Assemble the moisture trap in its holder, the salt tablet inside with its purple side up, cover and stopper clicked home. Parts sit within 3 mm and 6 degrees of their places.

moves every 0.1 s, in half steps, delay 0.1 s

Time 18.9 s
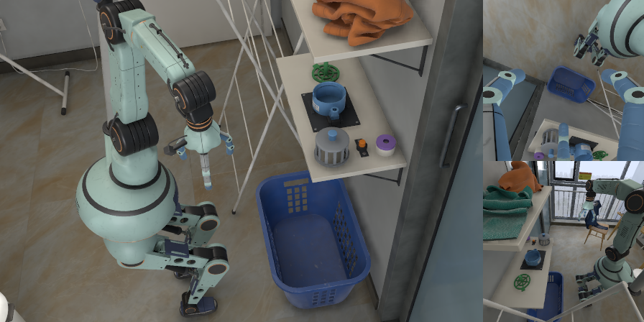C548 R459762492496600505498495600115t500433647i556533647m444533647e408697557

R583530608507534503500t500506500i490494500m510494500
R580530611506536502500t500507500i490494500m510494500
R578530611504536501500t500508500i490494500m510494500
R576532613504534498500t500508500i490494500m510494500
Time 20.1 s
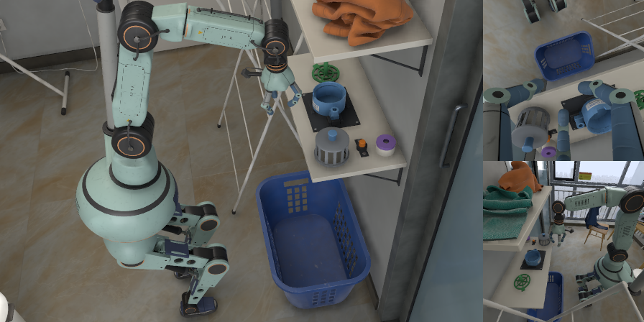C548 R508781565501600510569492572055t500461646i529517645m471517645e422700553

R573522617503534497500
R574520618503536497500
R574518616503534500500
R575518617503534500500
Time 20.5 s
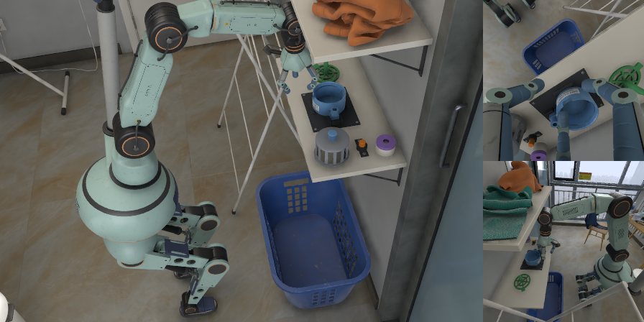C548 R521784587504600509583492555063t500460647i534520647m466520647e434705558

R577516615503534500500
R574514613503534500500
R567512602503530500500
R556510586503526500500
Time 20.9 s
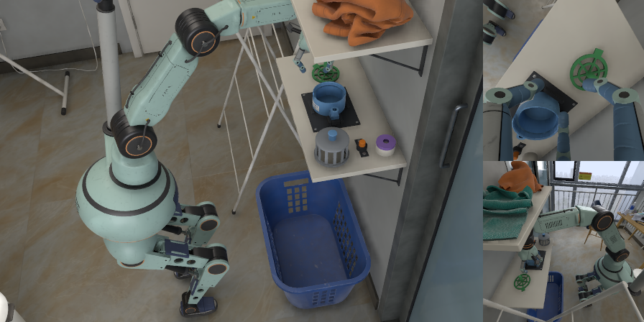C548 R539787614505600508595492531065t500460647i535520647m465520647e456724573

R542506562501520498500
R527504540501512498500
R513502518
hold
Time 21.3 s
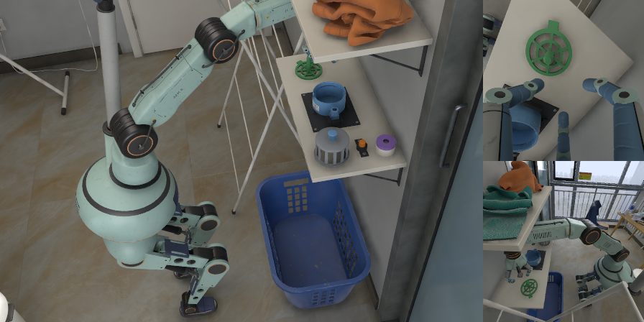C548 R545789623506599508597492521065t500460647i535520647m465520647e463735580

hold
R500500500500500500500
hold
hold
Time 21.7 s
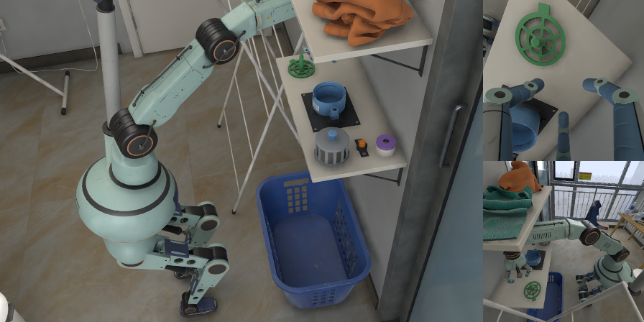C548 R545789623507599508597492521065t500460647i535520647m465520647e463735580

R488498506499500502500t500505500i495497500m505497500
R472498513497500503500
R455496521495500503500t500505500
R443496523493500505500t500505500i495497500m505497500
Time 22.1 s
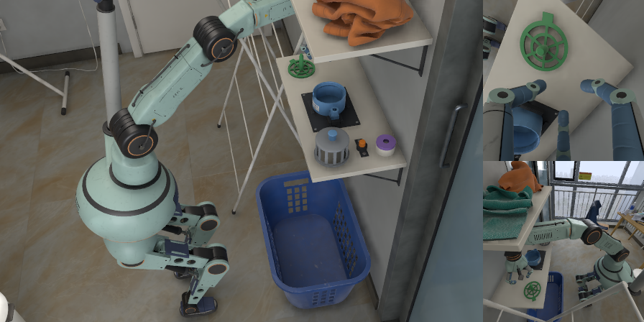C548 R541788625505600507598493521056t500464647i531518647m469518647e462734581

R442496525492500507500t500505499i493496498m507496498
R446496523492500507500t500520493i475486489m525486489
R458498517493500505500t500508498i491495497m509495497
R469498513t500497501i505503502m495503502
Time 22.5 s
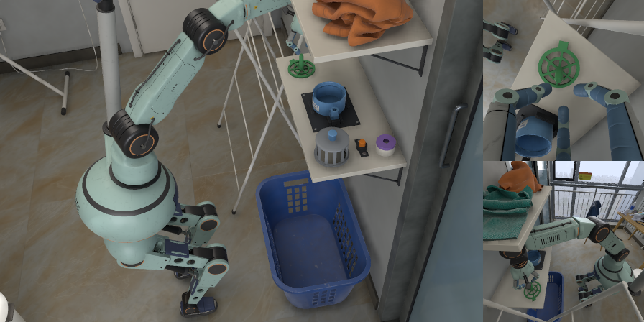C548 R529787630502600501598498521025t500477643i516510642m484509642e455728583

R484500507497500503500t500490504
R496500502499500502500
hold
hold
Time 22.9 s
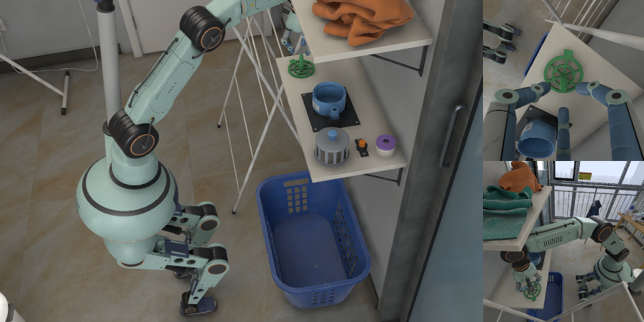C548 R526787631500600500598500521045t500469647i526515646m474515646e453726583

R500514500t500505500i497498500m503498500
R500532500
R500540500t500505500
R500542500t500505500i497498500m503498500
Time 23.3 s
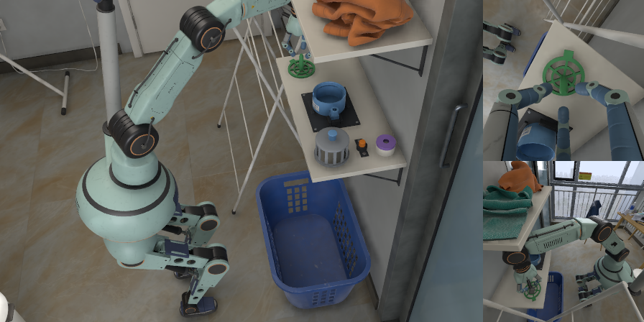C548 R526793631500600500598500521038t500474647i524514646m476514646e454726583

R500542500t500505500i497498500m503498500
R500538500t500505500i497498501m503498501
R500528500t500505500i497498500m503498500
R500518500t500505500i496498500m504498500
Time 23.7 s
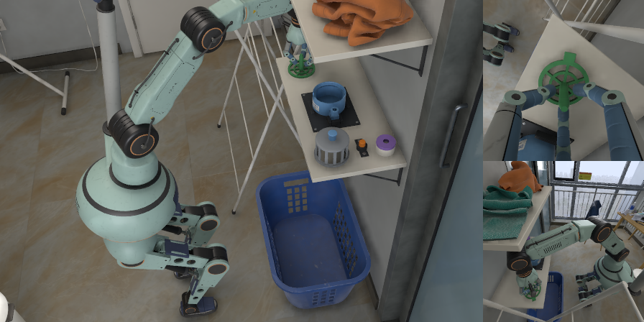C548 R526801631500600500598500521029t500480647i520512647m480512647e454727583

R500510500t500505500i495497500m505498500
Rt500505500m504498500
Rt500505500i496498500m504498500
Rt500505500i495497500m504497500
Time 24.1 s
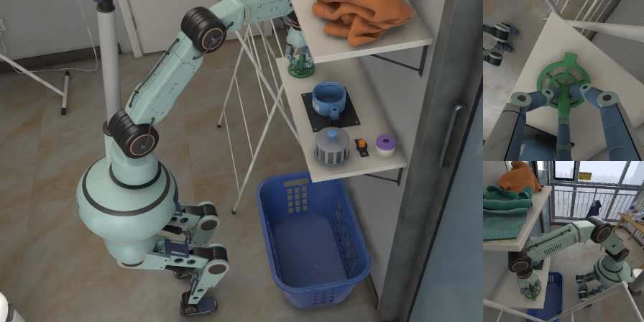C548 R526802631500600500598500521018t500486647i516509647m484509647e454727583

Rt500505500m504497500
Rt500505500i495497500m504497500
Rt500501499i498499499m501500499
Rt500508495i489493493m510494494
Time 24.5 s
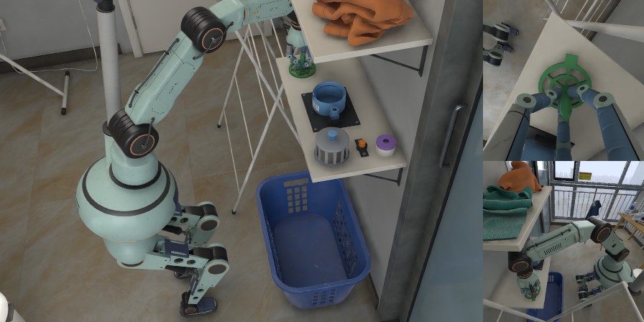C548 R526802631500600500598500521012t500489648i513508648m487508647e454727583

Rt500516490i479488486m520488487
Rt500521487i474485480m526485481
R501496498
R501480496500498500500i475486482m525486482
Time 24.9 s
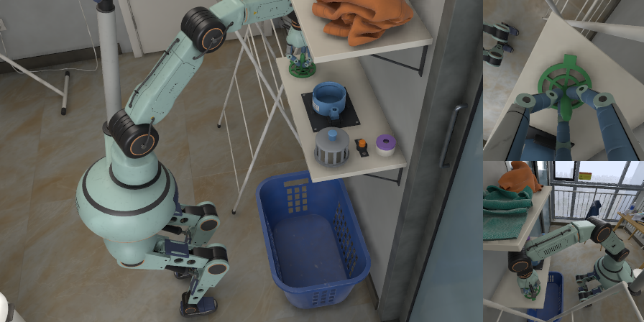C548 R526802631500600500598500521008t500491646i512506646m488507646e454727583

R504462488500492500500
R511452470500480500500
R518452453498466499500
R525454433498452499500
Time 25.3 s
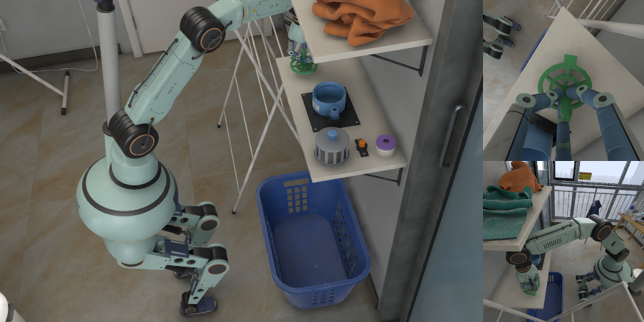C548 R528793625501600500594499535008t500491646i512506646m488507646e454725580

R531460420497444500500
R534468409497438500500
R535476405497436500500
R535486405498436499500
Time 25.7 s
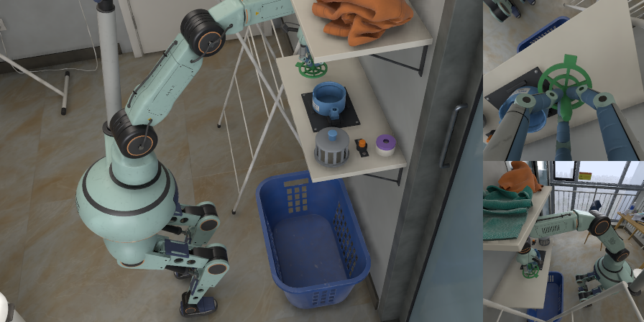C548 R534786609501600499573500568008t500491646i512506646m488507646e455723575

R534496407500436500500
R532500415500442500500
R528500427500452500500
R520502447500464500500
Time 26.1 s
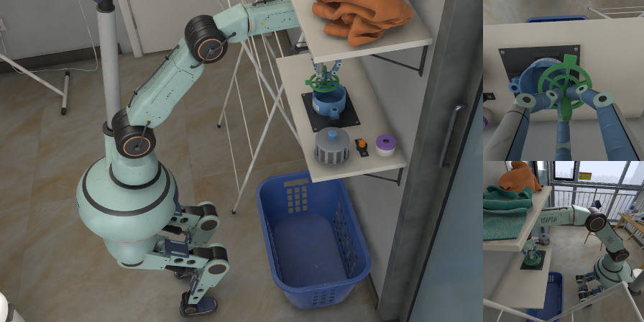C548 R542785588500600500533499594008t500491646i512506646m488507646e458723565

R513502464500476500500
R507500482498488499500
hold
hold
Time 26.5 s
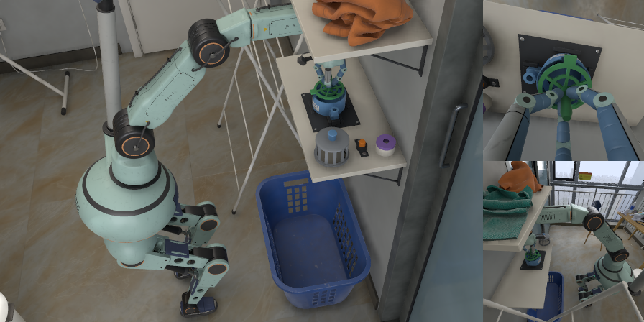C548 R544785583501600500522500597008t500491646i512506646m488507646e459724564

hold
R501506498502502501500
R501514496504504501500
R501520496
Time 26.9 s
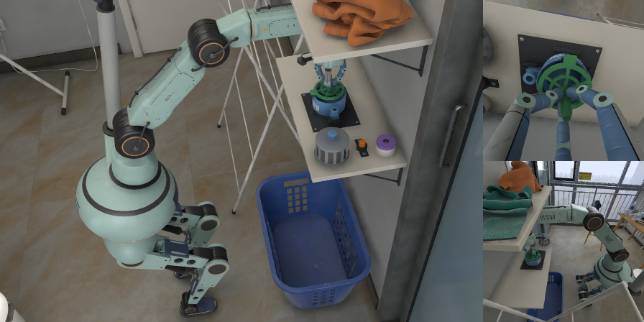C548 R544786583500600502524498597008t500491646i512506646m488507646e459724563

R500518497
R500516500i474487482m526487482
R500512500
R500508500
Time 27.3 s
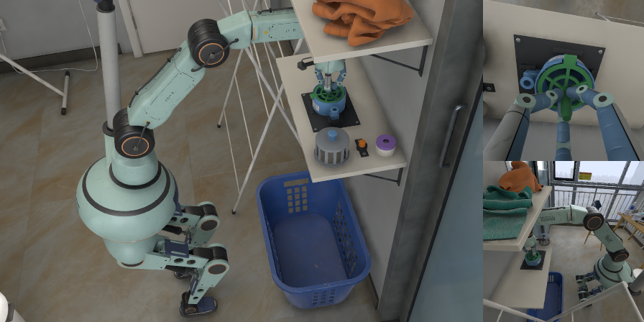C548 R544790583500600502524498597008t500491646i512507646m488507646e459724563

hold
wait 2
R500498500t500510495i486493492m514493492
R500496500t500501500i499500500m501500500
R500494500t500498500i502501500m498501500
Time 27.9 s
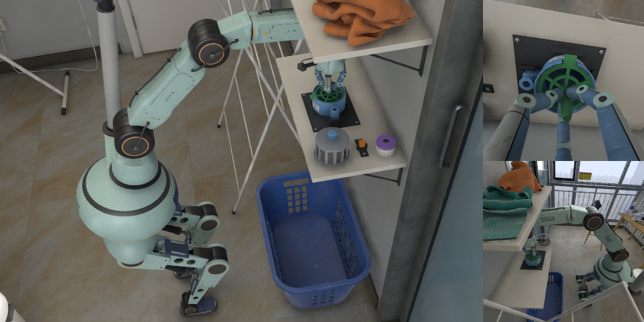C548 R544790583500600502524498597009t500491646i512507646m488507646e459724563

R500490497t500496500i503502500m497502500
R499484494t500487499i508505499m491505499
R498482490t500474500i520512500m479512500
R497484482499502502500t500467500i527516500m472516500
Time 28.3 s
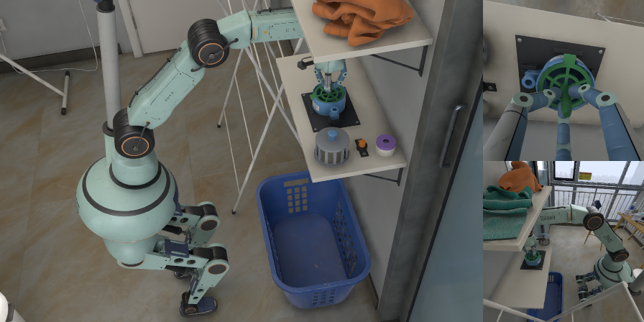C548 R544788582500600502524498597018t500486646i516509646m484509646e459724563

R497486475499504502500t500474500i522512500m479512500
R496492466499506502500i512507500m488507500
R497498459499508502500t500495500
R506502454498514499500
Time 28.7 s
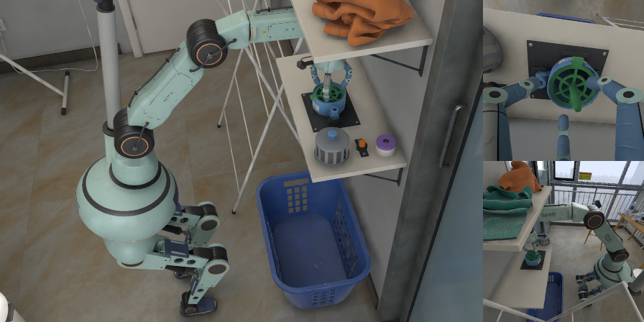C548 R543785577500600501527499596079t500453646i541524646m459524646e458722561

R516506451498520496500
R526508452498524496500
R532508451498526493500
R541510449499530489500
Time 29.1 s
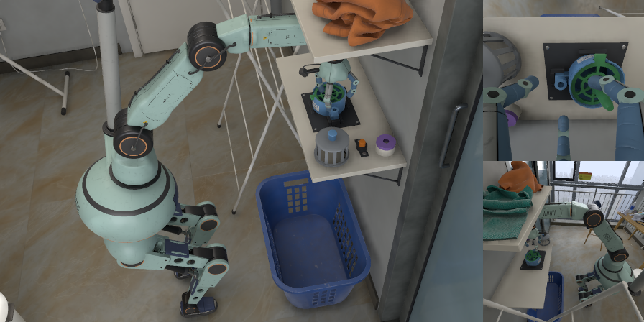C548 R547786565502600500542499591082t500451646i542524647m458525647e459723556

R551510443501536486500
R558510441503540484500
R560510441503540484500
R559510442503540484500
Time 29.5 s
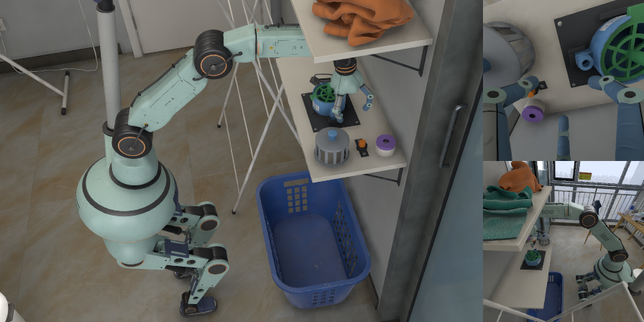C548 R558788553512599499564493576082t500451646i542524647m458525647e465729552

R557512445504538483500
R550510450505534484500
R545508454505532484500
R540508463506528487500
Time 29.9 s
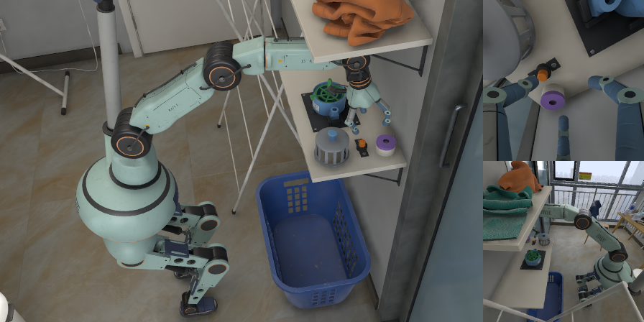C548 R570790542523597498581482556082t500451646i542524647m458525647e469735547

R532506469503522490500
R526506474503516493500
R521504481503512493500
R512502489
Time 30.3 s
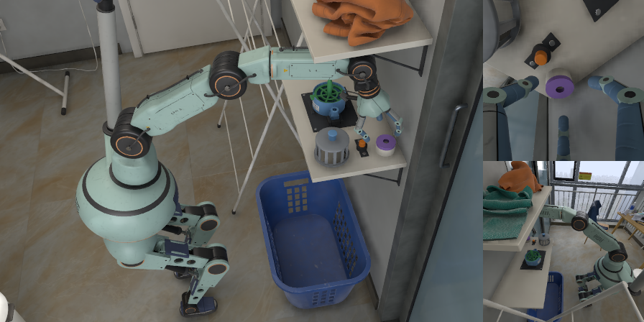C548 R577792535529596497587475542082t500451646i542524647m458525647e472739544

hold
R500500500500502500500
hold
hold
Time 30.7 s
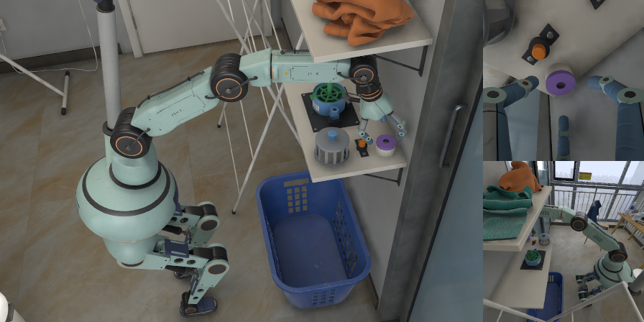C548 R578792534530595496588474539082t500451646i542524647m458525647e473739544

R503512497t500505500i496497500m504497500
R505526494
R507536495t500505500i496497500m504497500
R507538498500498500500t500505500i495498500m504498500
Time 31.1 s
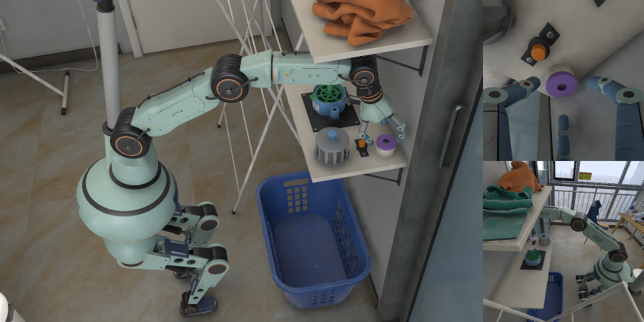C548 R579796533530595496588474539074t500455646i539522647m460522647e473741544

R506536499t500505500i495498500m505498500
R504532498t500505500i495498500m505498500
R504524498t500505500i495497500m504498500
R503516500t500505500i495497500m504497500
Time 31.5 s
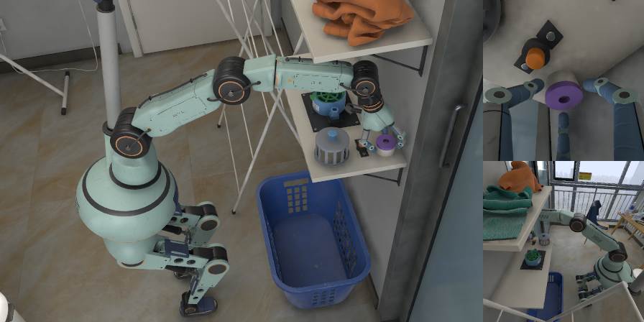C548 R580803533530595497588474540063t500461646i534520647m465520647e474742544

R502508501t500505500i495497500m504497500
Rt500505500i495497500m504497500
Rt500499500i499499500m505497500
Rm505498500
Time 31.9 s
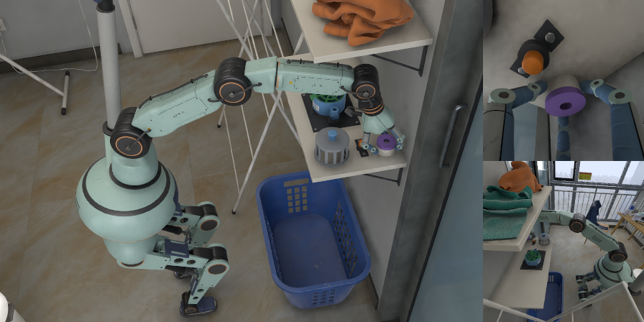C548 R580805533530595497588474540054t500466647i530518647m469518647e474743544

Rt500506498i492494497m507496497
Rt500514496i483490493m515492494
Rt500519494i477487490m521488491
hold
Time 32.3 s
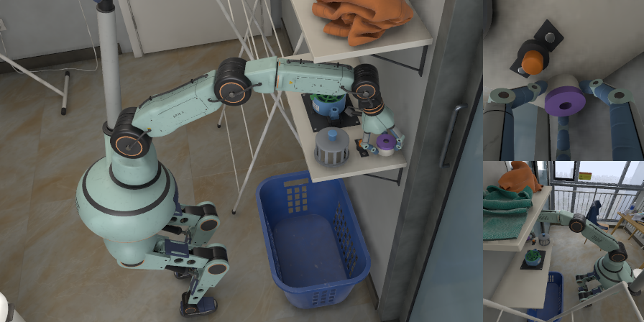C548 R580805533530595497588474540051t500466646i529517646m472516646e474743544

R500498500
R495482503500500497500m520489492
R488464508
R471448523502498494500
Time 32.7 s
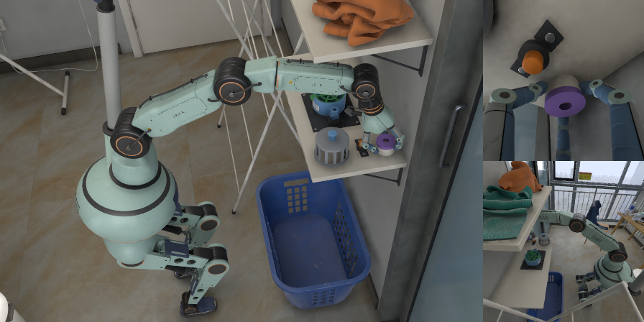C548 R579802534531595497587473540050t500467646i528517646m472516646e472739544

R457442540503496493500
R445440556503492490500
R439444566503490490500
R438448571503490490500
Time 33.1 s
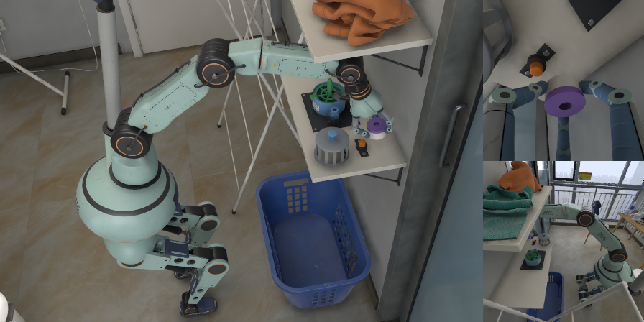C548 R570790543538593500584466543050t500467646i528517646m472516646e458721549

R438452574503488490500
R439452576503488490500
R439452576503488490500
R442456576502488491500
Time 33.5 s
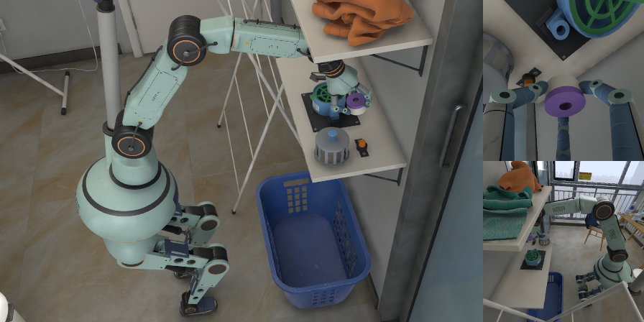C548 R557780560545589505576458549050t500467646i528517646m472516646e441709554

R443464577499488492500
R451478576495488496500
R458492571494488501500
R473504556495492503500
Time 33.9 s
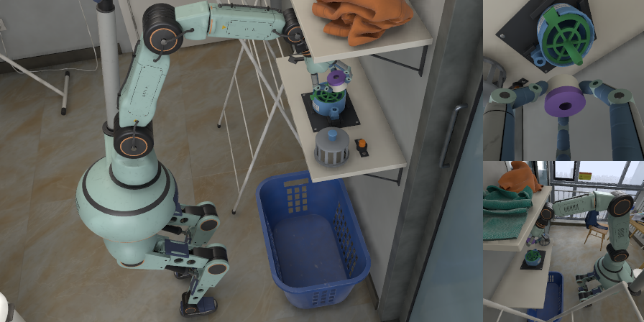C548 R546773576549587507570456557050t500467646i528517646m472516646e430704556

R483510537496494502500
R492508519
R498502506
Rm520490492
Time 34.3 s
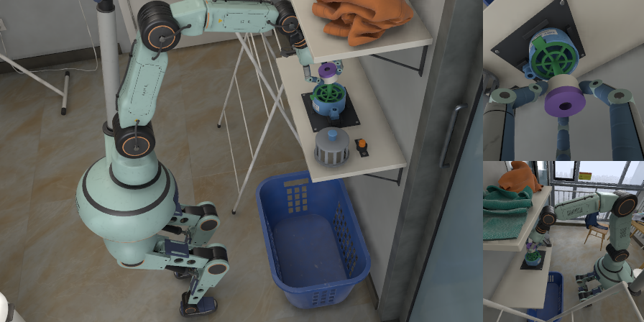C548 R542775583548587507568458560050t500467646i528517646m472516646e429703557

hold
hold
hold
R501506498499500507500
R504512498497500513500
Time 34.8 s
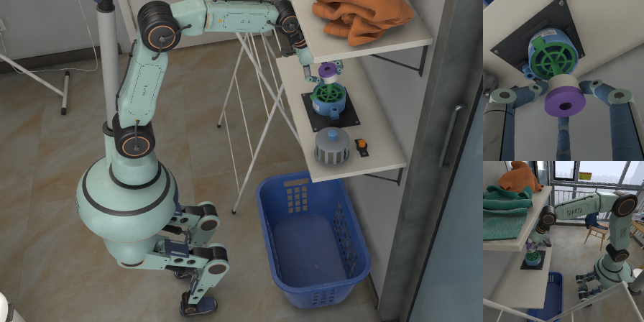C548 R542775583547588507568458560050t500467646i529517646m472516646e431704558

R507518501497500516500
R506520502499500517500
R504524501499500517500
R503530500497500516500
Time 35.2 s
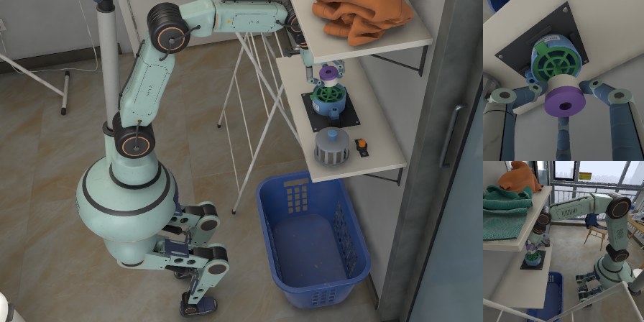C548 R543778583538592506572467561050t500467646i529517646m472516646e436707559

R503536500497500513500
R504538501497500510500
R502536501
R500530500500500503500
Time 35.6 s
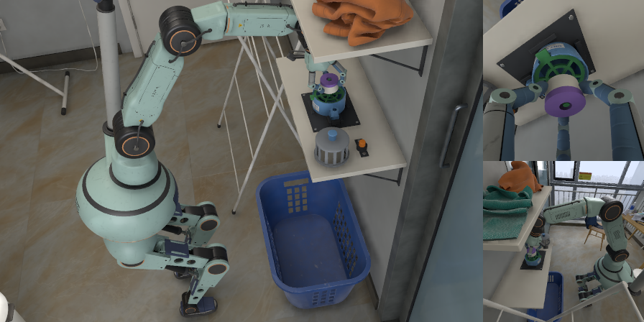C548 R544786583528596504575475561050t500467646i529517646m472516646e443711560

R498522499
R500516500
hold
Ri478488491m520491492
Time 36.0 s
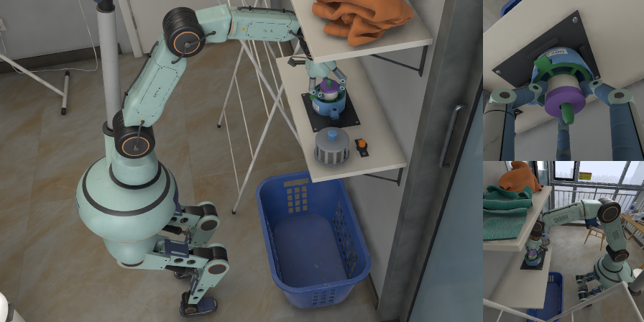C548 R544791583527596504575476561050t500467646i529517646m472516646e444712561

R500500500
hold
Rt500513496i483491494m515492495
Rt500504499i494497499m505497499
R500498500t500499500i501500500m499500500
R500494500t500497500i503501500m498501500
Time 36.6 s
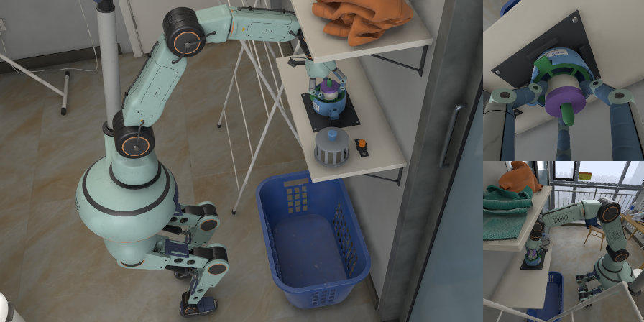C548 R544791583527596504575476561051t500467646i529517646m472517646e444712561

R500490500500500497500t500495500i504502500m496502500
R496476499499498494500t500494500i504502500m495503500
R491462495502498491500t500496500
R488448490503498487500
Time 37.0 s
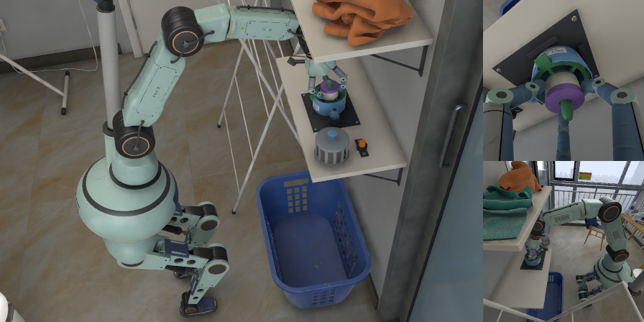C548 R543787583530595504574474562061t500461646i533519647m467519646e441709560

R484442482501496483500
R482452468498490483500
R485468455497488485500
R489484434494484488500
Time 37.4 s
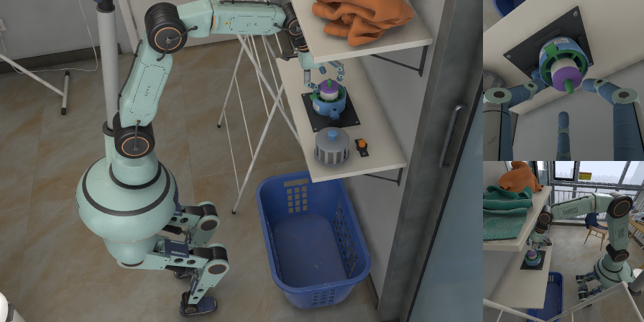C548 R541778579539592506569466565064t500460646i534520647m466520646e432705557

R486492415492478488500
R486500402489476488500
R486506399486476489500
R487510395483474489500
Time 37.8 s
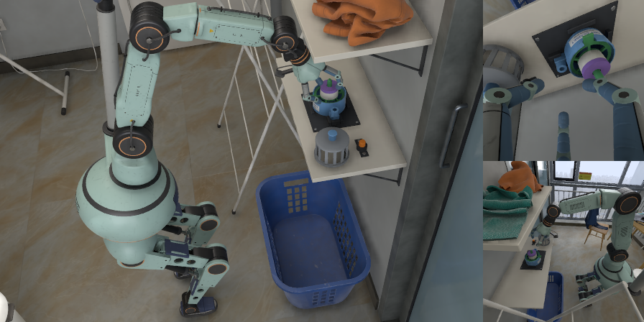C548 R538775562547588508555464576064t500460646i534520647m466520646e424701553

R489510396485476490500
R488510406486478492500
R491508418486480492500
R493506438489484494500
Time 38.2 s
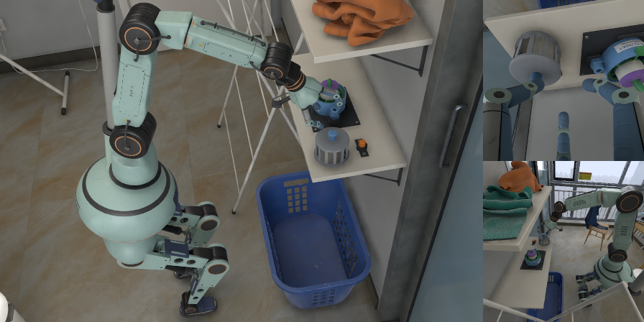C548 R535778538552585508536469588064t500460646i534520647m466520646e420700550

R495504458493490497500
R498504478
hold
R500500500498500499500
